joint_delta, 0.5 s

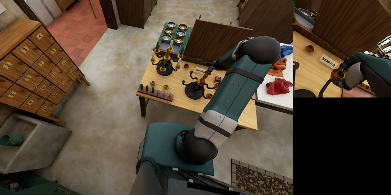R joints 21 50 94 0 2, 657 -206 156, -1 3 -100, 92 -38 -2, 21, tips 15 28 124, 24 64 125, 6 63 125. Torso joints 736. Base. Camera 1 184 886, 43 8 -90, 17 -98 0

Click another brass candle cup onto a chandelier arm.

R499493502505501519t500489500i499511500m500512500 B500500500
